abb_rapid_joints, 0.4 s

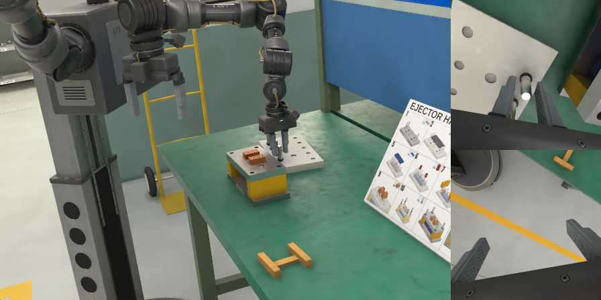R joints 150 51 -136 123 -76 31 -112, 412 -390 1221, 0 0 -100, 99 -13 0, 110. L joints 86 32 -119 106 -60 -11 -65, 458 246 879, 0 0 -100, -72 -69 0, 28. Torso joints 834. Base. Camera 1012 -1415 1568, -38 85 -36, 92 36 -11
T_ROB_R: MoveAbsJ [149.7,51.0,-136.1,122.7,-75.8,30.8,-111.6], vmax, fine, tool0;
T_ROB_R: g_MoveTo 110.0;
T_ROB_L: MoveAbsJ [86.2,32.5,-119.4,106.3,-60.3,-11.4,-64.6], vmax, fine, tool0;
T_ROB_L: g_MoveTo 27.8;
Set_torso [834.3];
Set_base [0.0,0.0,0.0];

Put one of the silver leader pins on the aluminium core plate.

T_ROB_R: MoveAbsJ [149.7,51.0,-136.1,122.7,-75.8,30.8,-111.7], vmax, fine, tool0;
T_ROB_L: MoveAbsJ [86.1,32.4,-119.3,106.2,-60.2,-11.4,-64.7], vmax, fine, tool0;
T_ROB_L: g_MoveTo 7.8;
